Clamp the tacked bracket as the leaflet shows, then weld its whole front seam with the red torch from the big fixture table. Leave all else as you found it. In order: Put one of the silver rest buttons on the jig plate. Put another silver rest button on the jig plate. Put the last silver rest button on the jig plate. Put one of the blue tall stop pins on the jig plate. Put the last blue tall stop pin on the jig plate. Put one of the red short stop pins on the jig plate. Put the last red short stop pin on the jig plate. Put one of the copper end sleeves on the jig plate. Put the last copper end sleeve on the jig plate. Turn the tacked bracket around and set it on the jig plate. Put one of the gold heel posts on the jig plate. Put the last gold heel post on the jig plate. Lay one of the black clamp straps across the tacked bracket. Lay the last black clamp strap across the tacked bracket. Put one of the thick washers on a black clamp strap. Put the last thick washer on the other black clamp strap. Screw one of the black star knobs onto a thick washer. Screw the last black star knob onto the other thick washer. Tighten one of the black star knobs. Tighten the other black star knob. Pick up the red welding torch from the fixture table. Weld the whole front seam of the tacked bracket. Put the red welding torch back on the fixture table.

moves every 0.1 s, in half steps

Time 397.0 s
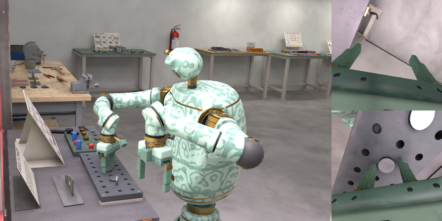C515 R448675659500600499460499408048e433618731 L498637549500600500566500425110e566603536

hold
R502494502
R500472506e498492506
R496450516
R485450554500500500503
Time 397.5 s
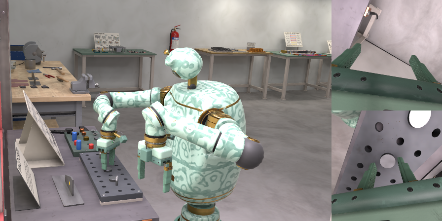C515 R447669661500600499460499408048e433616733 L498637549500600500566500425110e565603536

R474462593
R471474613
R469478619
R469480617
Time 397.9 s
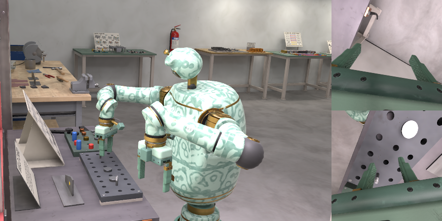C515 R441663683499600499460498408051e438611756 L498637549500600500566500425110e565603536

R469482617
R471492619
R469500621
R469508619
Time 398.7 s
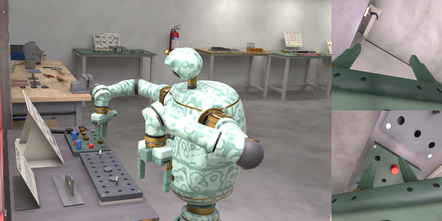C515 R428664733499600499460499408051e470608793 L498637549500600500566500425110e566603536

R467518619
R469520619502500502500
R471522615
R476524593
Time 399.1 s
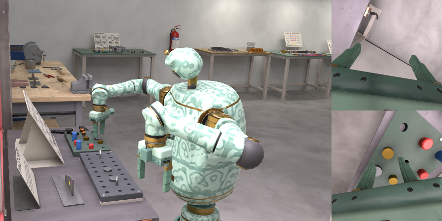C515 R422668757499600499460499408051e482608799 L498637549500600500566500425110e565603536

R482526569
R489516538
hold
R500500502
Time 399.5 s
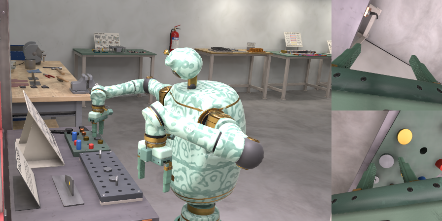C515 R419672767499600500460499408051e484608800 L498637549500600500566500425110e565603536

hold
hold
R500508500
R500516500
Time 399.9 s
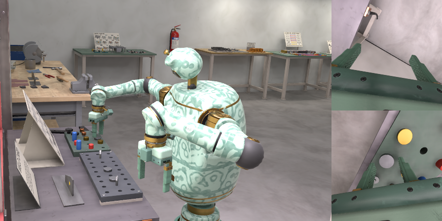C515 R419672767499600500460499408051e484608800 L498637549500600500566500425110e565603536

R500522500
R500522500500500502500
R502514500
R502504500498500500460
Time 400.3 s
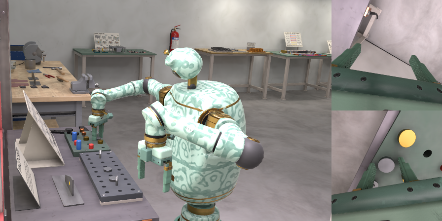C515 R419677767498600500460499408051e484608800 L498637549500600500566500425110e565603536

R500500500498500500460
R500498502500500500460
R500498502500500500490
R500496500500500500490
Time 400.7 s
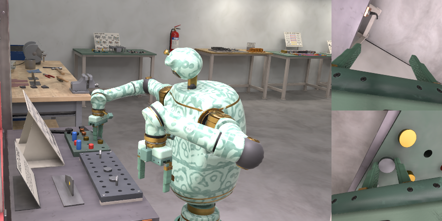C515 R419677767499600499460499408035e484608800 L498637549500600500566500425110e565603536

R500476500500500500490
R502454494
R507438470
R514436442
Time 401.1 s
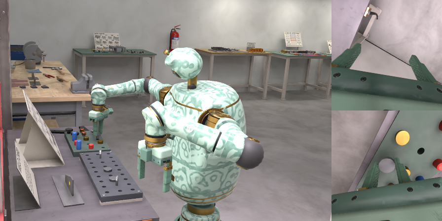C515 R420668764498600499460499408035e484607800 L498637549500600500566500425110e565603536

R520450413
R525468393
R527480383
R529484381
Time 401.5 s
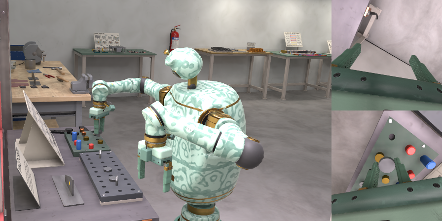C515 R425661743498600500460499408035e475608796 L498637549500600500566500425110e565603536

R529484383e427496456
R529484383
R527482381
R529484381
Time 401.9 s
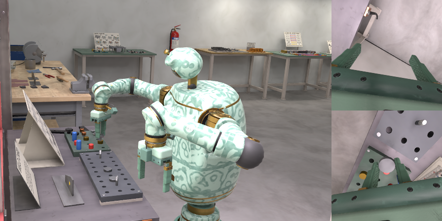C515 R430657718498600500460499408035e459607785 L498637549500600500566500425110e565603536

R529484381
R529490385
R525518393
R522546407498500498500
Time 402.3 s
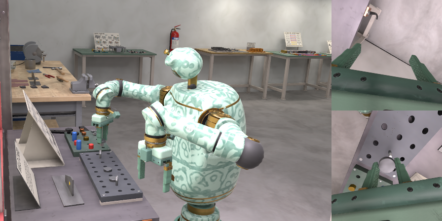C515 R436657694498600500460499408035e444608767 L498637549500600500566500425110e565603536

R518556429
R513550452
R507532476
hold
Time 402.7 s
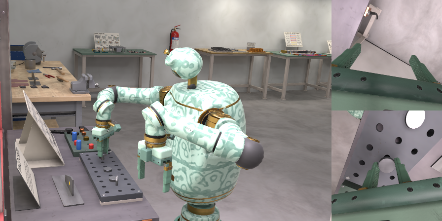C515 R439667683499600499460499408035e439614756 L498637549500600500566500425110e565603536

R500500500
hold
hold
R502504500
R502510500
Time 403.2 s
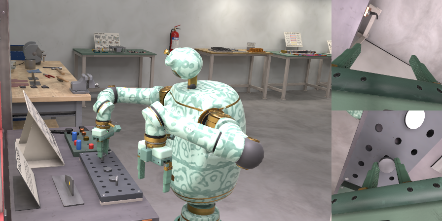C515 R439667683499600499460499408035e439614756 L498637549500600500566500425110e566603536

R502516500
R500520500
R500526500
R500530500
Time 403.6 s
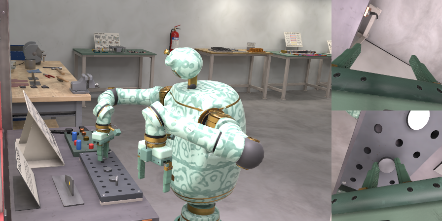C515 R439672683500600499460499408035e439617756 L498637549500600500566500425110e566603536

R500520500
hold
hold
R500500500500500500513
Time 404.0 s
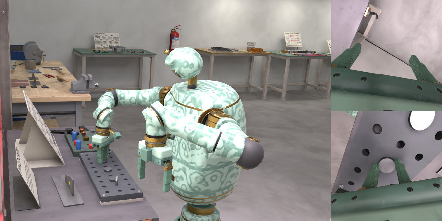C515 R439675683499600499460499408035e439618756 L498637549500600500566500425110e566603536

hold
hold
hold
R502482502
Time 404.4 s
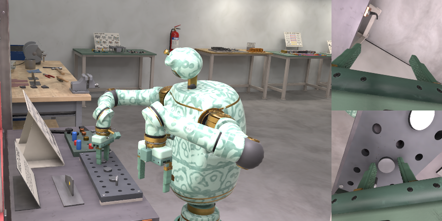C515 R438675683499600499460499408048e439618756 L498637549500600500566500425110e566603536

R502456502
R490434512500500500490
R471426533
R450442559
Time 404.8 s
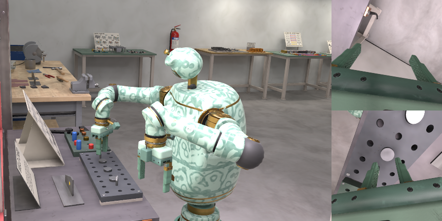C515 R436663686499600499460499408038e440611759 L498637549500600500566500425110e566603536

R434472582
R422494594502500500500
R420500596
R420504596
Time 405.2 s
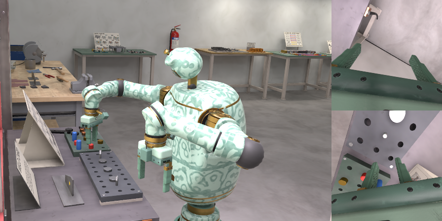C515 R421659705500600499460499408038e448607773 L498637549500600500566500425110e566603536

R419508598
R428514588502500502500
R442518572
R463516545
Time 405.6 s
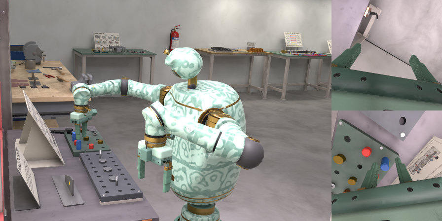C515 R406662723500600499460499408038e453607779 L498637549500600500566500425110e566603536

R483508520
hold
R500500500
hold
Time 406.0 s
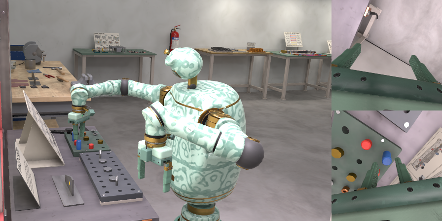C515 R403663726499600500460500408038e453608779 L498637549500600500566500425110e566603536

R502504500
R502512500
R500522500500502502500
R500528500
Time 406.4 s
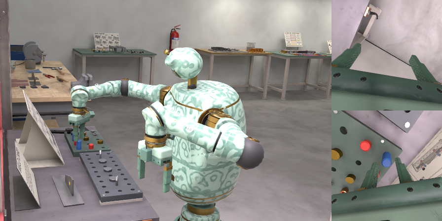C515 R403665726499600500460499409038e453609779 L498637549500600500566500425110e566603536

R500530500
R502528500
R502520500
hold
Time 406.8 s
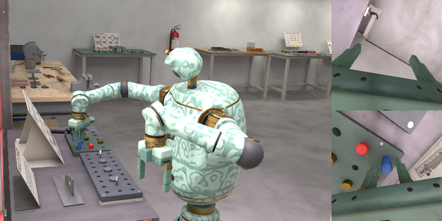C515 R403671726498600500459499409038e453611779 L498637549500600500566500425110e566603536

R500502502500500500462
hold
hold
hold
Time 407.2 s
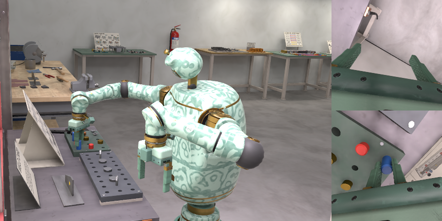C515 R403671726498600500459500409023e453611779 L498637549500600500566500425110e566603536

R500488500
R500466500
R508448484
R521444455
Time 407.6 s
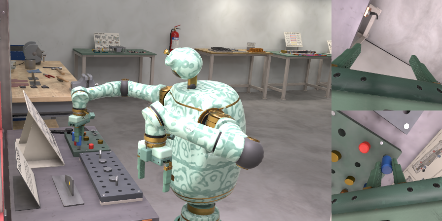C515 R404664724498600500459499409023e453609779 L498637549500600500566500425110e565603536

R534456425
R544474405
R547488397
R549496395498498498500
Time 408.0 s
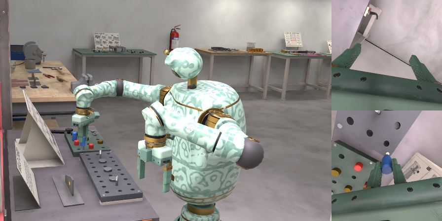C515 R413659703498600500459500409023e446607771 L498637549500600500566500425110e565603536

R549498393
R549496391
R549496393
R551498395
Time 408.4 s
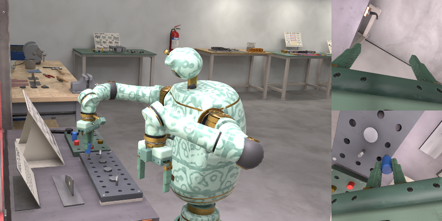C515 R424659680499600500460500408023e438608754 L498637549500600500566500425110e565603536

R549498395
R549496393
R549496393
R549498393e495510390
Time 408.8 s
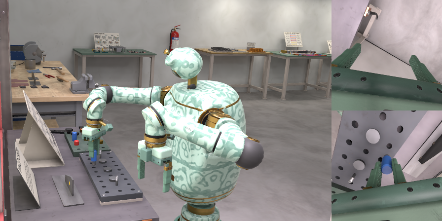C515 R434659657499600500460500408023e433609732 L498637549500600500566500425110e565603536

R549500393
R549502393
R544508407
R534514427
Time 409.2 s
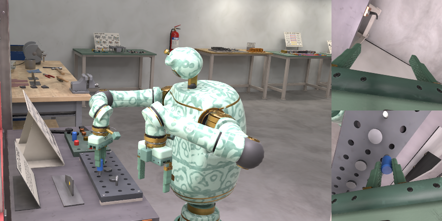C515 R444660636499600500460500408023e435610710 L498637548500600500566500425110e566603536

R521512453
R507506480
hold
hold
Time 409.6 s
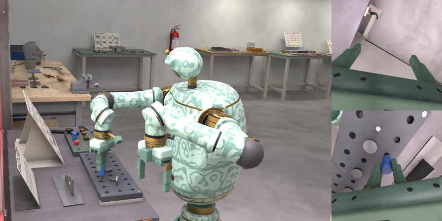C515 R445662632499600499460499408023e436611704 L498637549500600500566500425110e566603536

hold
hold
R502504500
R502512500
R500518502
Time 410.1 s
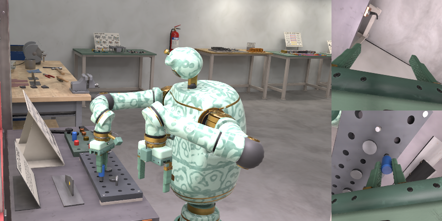C515 R445664631499600499460499408023e436612704 L498637549500600500566500425110e566603536

R500520502
R502526502
R502530500e502528500
R502518500
